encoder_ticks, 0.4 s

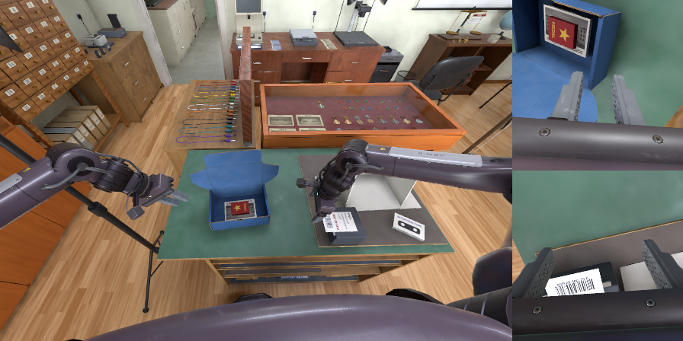R joints 85 62 -109 110 -62 -12 58, 430 -261 124, 10 5 -99, 97 -22 8, 91. L joints 58 66 -66 107 -65 6 -47, 468 200 204, 11 -48 -87, -8 87 -49, 30. Torso joints 834. Base. Camera 132 -9 739, 63 -8 -78, -12 -99 0
3013,2749,807,3301,1341,1908,2710,91,2711,2801,1293,3263,1308,2115,1508,30,834,0,0,2048

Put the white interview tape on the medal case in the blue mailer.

2999,2957,815,3277,1363,1946,2561,91,2712,2799,1293,3261,1307,2115,1508,30,834,0,0,2048
